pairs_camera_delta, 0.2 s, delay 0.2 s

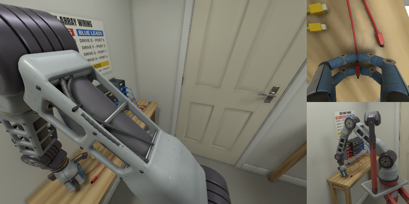R -354 373 524, 10 80 59, 65 39 -65, 0, tips 18 -8 130, 18 5 130, -18 10 130, -18 -11 131. Base. Camera 1414, 0 -86 -51

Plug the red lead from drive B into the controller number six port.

position x=+0 y=+1 z=+1 rotation rx=-0.5 ry=-0.3 rz=+0.6 grip=+1 thumb thumb_x=+0 thumb_y=+1 thumb_z=-1 index index_x=+0 index_y=-3 index_z=-2 middle middle_x=+0 middle_y=-4 middle_z=-2 ring ring_x=+0 ring_y=+4 ring_z=-2 | base forward=+0 left=+0 turn_left=+0.0
